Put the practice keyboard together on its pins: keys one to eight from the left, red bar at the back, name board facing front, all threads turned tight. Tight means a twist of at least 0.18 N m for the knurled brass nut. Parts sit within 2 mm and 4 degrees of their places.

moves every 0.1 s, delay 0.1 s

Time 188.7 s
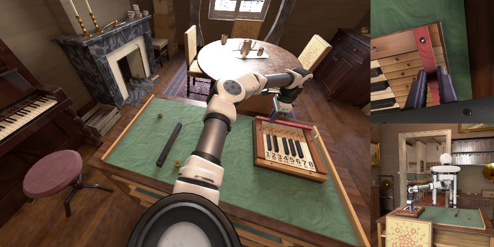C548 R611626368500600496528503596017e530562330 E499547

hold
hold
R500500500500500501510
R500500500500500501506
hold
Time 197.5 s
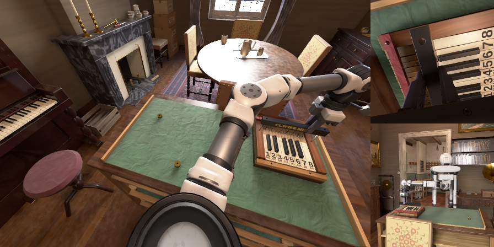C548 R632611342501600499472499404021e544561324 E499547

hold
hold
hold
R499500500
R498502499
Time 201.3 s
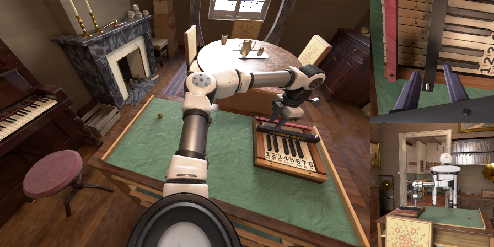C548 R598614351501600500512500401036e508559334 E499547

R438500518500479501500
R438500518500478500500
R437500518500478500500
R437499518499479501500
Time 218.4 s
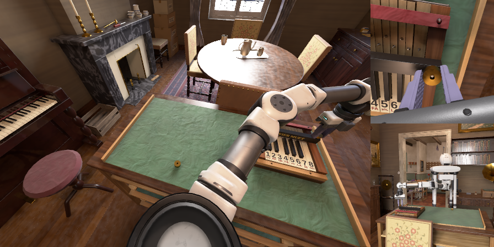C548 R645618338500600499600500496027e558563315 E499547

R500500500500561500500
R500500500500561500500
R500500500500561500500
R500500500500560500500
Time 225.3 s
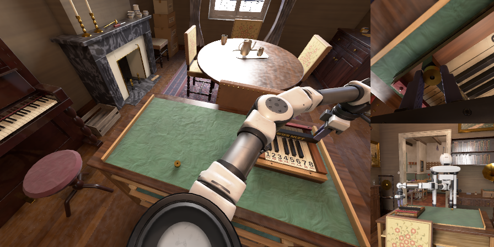C548 R645619338500600499427500432027e558566316 E499547

R500500500500561500500
R500500500500561500500
R500500500499561500500
R500500500499561500500
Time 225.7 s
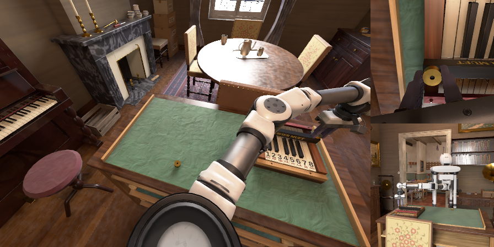C548 R645619338501600499401501514027e557567316 E499547

R500500500500561500500
R501500500500557500510
R501500500500536500507
hold
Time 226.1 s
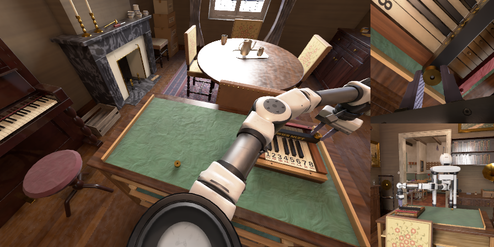C548 R645619338500600499447501585027e558567315 E499547

hold
hold
R500500499500500500500
hold
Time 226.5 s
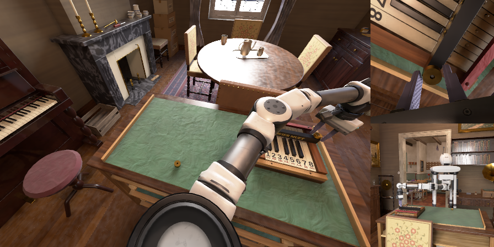C548 R645619338500600499457501590034e558568315 E499547

hold
hold
R500500500500476500500
R500500500500451500500
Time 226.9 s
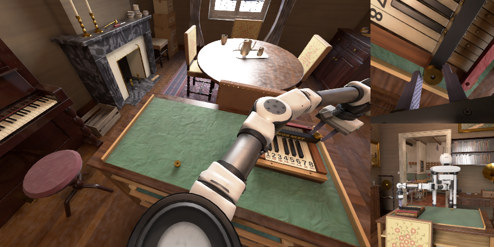C548 R645619337500600499454501589034e558568315 E499547

R500500501500441500500
R500500501500441500500
R500500500500441500500
R500500499500441500500
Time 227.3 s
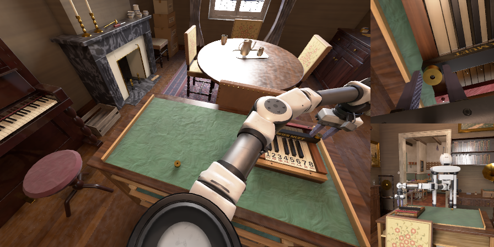C548 R645619338500600499403501524034e558567315 E499547

R500500500500441500500
R500500500500440500500
R500500500501440500500
R500500500501441500500
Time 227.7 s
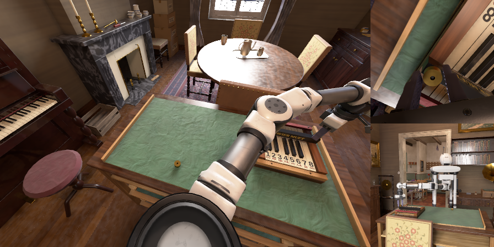C548 R645619337501600499420500440034e558566315 E499547

R500500500500441500500
R499500500499441500500
R500500500500441500500
R500500501500440500500
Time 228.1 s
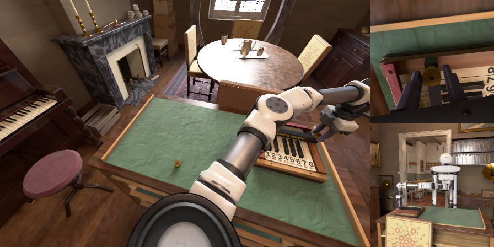C548 R645619337500600499494499400034e558566315 E499547

R500500500500440500500
R500500500500441500500
R500500500500441500500
R500500500500441500500
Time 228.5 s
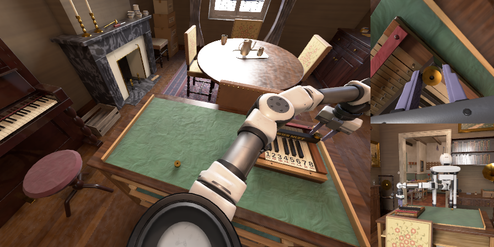C548 R645619337501600499573499431034e558565315 E499547

R500500500500441501500
R500500500500440501500
R500500500501440500500
R500500500501445500486
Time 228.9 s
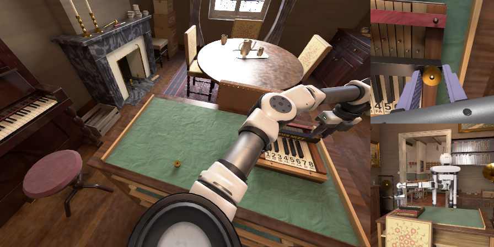C548 R645619338500600499599500512034e558564315 E499547

R500500500500465500500
hold
R500500500500498500500
hold
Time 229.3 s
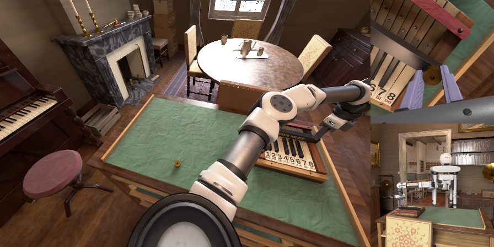C548 R645619338500600499586500552027e558563315 E499547

hold
R500500500500504500492
R500500500500522500500
R500500500500543500500
R500500500500553500500
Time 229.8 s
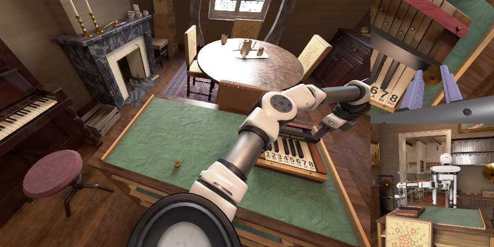C548 R645619338500600499592500540027e558563315 E499547

R500500500500554500500
R500500500500554500500
R500500500499554500500
R500500500499555500500
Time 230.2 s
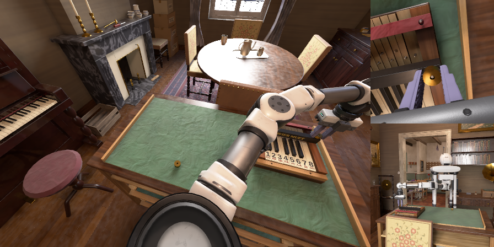C548 R645619338500600499593499463027e558564315 E499547

R500500500500555500500
R500500500500554500500
R500500500500554500500
R500500500499555500500
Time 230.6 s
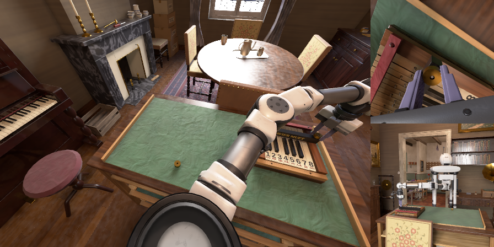C548 R645619338500600499538499408027e558565315 E499547

R500500500499555500500
R500500500499554500500
R500500500499554500500
R500500499499555500500
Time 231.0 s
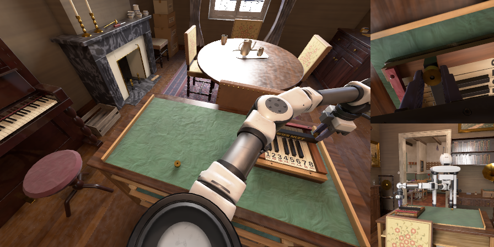C548 R645619338500600499460500408027e558566316 E499547

R500500499499555500500
R500500500499554500500
R500500500499554500500
R500500500500554500500
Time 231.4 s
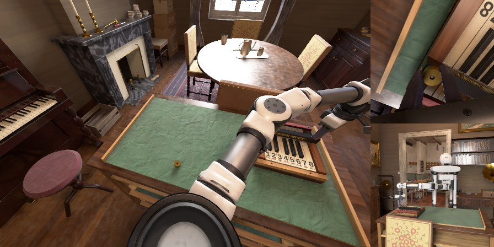C548 R645619338500600499406500465027e557567316 E499547

R500500499500551500500
R500500499500540500500
R500500500500528500500
R500500500500517500500
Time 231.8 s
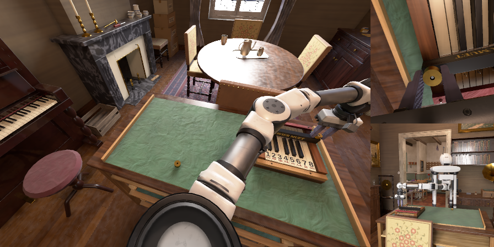C548 R645619337501600499406501533028e557567316 E499547

R501500500500509500500
R501500500500504500500
hold
hold
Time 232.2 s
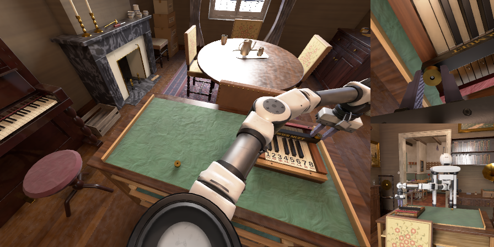C548 R645619338500600499413501549027e558568316 E499547

R500500500500510500500
R500500500500519500500
R500500500500517500500
R501500500500511500500
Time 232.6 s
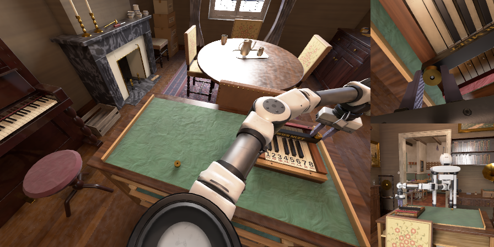C548 R645619338500600499419501559027e558568316 E499547

hold
hold
R500500499
hold
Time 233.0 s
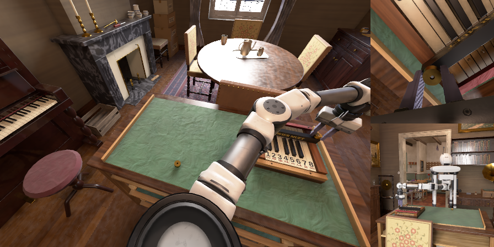C548 R645619338500600499425501566027e558568316 E499547

R500500499500501500500
R500500499500503500500
R500500499500511500500
R500500499500519500500
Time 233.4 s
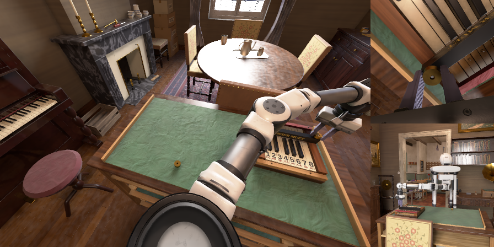C548 R645619338500600499427501568027e558568316 E499547

R500500500500517500500
R501500500500510500500
R501500500500505500500
hold
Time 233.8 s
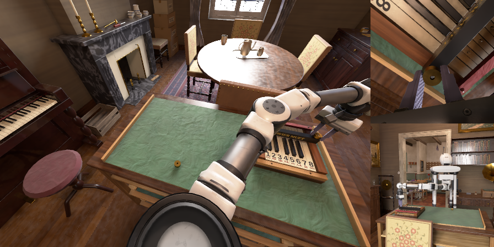C548 R645619338500600499442501581027e558568316 E499547

hold
R500500500500510500500
R500500500499519500500
R500500499499517500500
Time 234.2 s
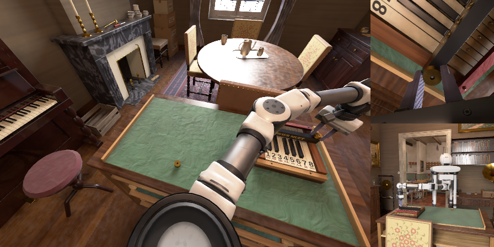C548 R645619338500600499451501587027e558568316 E499547

R500500499500510500500
R500500499500506500500
hold
hold
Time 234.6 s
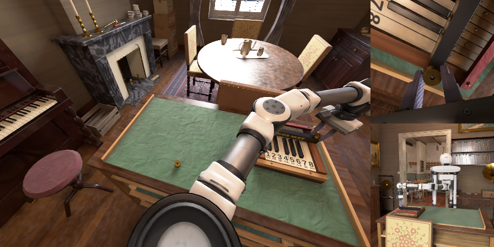C548 R645619338500600499462501592027e558568316 E499547

R501500500500501500510
R501500500500501500507
hold
R500500500
hold
